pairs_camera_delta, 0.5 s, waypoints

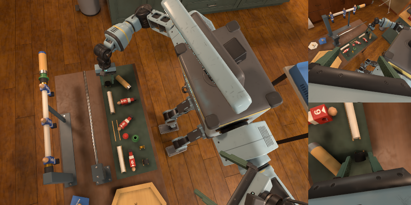R -278 -123 1151, -6 67 74, -96 16 -22, 47. L 152 187 501, -61 -25 75, 62 -74 26, 110. Base. Camera 1075, 9 -36 -93

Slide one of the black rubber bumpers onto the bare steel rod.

R: position x=+0 y=+4 z=+4 rotation rx=+0.5 ry=+0.0 rz=+0.0 grip=-20 | base forward=+0 left=+0 turn_left=+0.0
